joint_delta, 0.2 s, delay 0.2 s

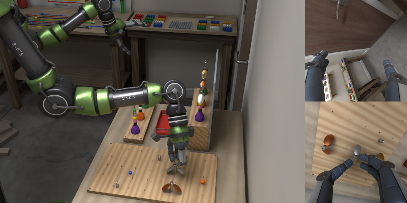R joints 18 15 80 -36 -88 -100, 530 -421 58, 1 7 -100, 15 99 7, 16, tips 0 -17 145, 12 16 146, -12 16 146. L joints 0 9 109 0 -102 0, 642 221 226, 83 0 -56, -56 0 -83, 126, tips 0 75 145, 12 -74 147, -12 -74 147. Torso joints 778. Base. Camera 126 -1176 826, 33 78 -53, 92 -40 -1

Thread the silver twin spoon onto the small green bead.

R500501475499520514501t500500500i500500500m500500500 B500500500
